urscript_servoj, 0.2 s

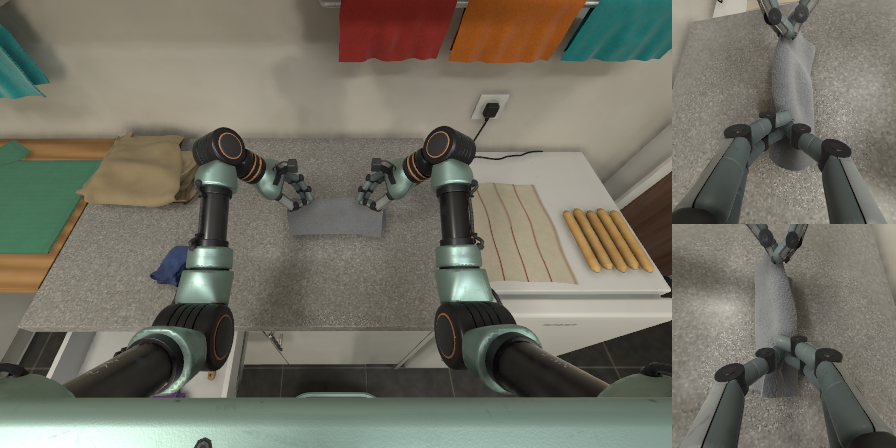R joints 26 -5 87 32 -99 7, 579 -68 263, 16 59 -79, 98 0 19, 0, tips 0 -7 146, 12 -2 146, -12 8 148. L joints 25 -4 88 33 -99 6, 578 74 263, 16 -59 -79, -98 1 -21, 0, tips 0 5 146, 12 1 146, -12 -8 149. Torso joints 840. Base. Head 0 56. Camera 126 0 830, 55 0 -83, 0 -100 0
servoj([0.4515, -0.0860, 1.5183, 0.5534, -1.7311, 0.1211]) # right
rq_move(255) # right
set_thumb([0.000, -0.007, 0.146]) # right
set_index([0.012, -0.002, 0.146]) # right
set_middle([-0.012, 0.008, 0.148]) # right
servoj([0.4441, -0.0696, 1.5278, 0.5720, -1.7265, 0.1080]) # left
rq_move(255) # left
set_thumb([0.000, 0.005, 0.146]) # left
set_index([0.012, 0.001, 0.146]) # left
set_middle([-0.012, -0.008, 0.149]) # left
set_torso([0.840])
set_base([0.000, 0.000, 0.0000])
set_head([-0.0003, 0.9798])

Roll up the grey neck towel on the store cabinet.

servoj([0.4249, -0.0731, 1.5692, 0.5962, -1.7462, 0.1421]) # right
set_thumb([0.000, 0.011, 0.137]) # right
set_index([0.012, -0.012, 0.141]) # right
set_middle([-0.012, -0.008, 0.141]) # right
servoj([0.4201, -0.0569, 1.5758, 0.6140, -1.7440, 0.1262]) # left
set_thumb([0.000, -0.012, 0.137]) # left
set_index([0.012, 0.011, 0.141]) # left
set_middle([-0.012, 0.009, 0.141]) # left
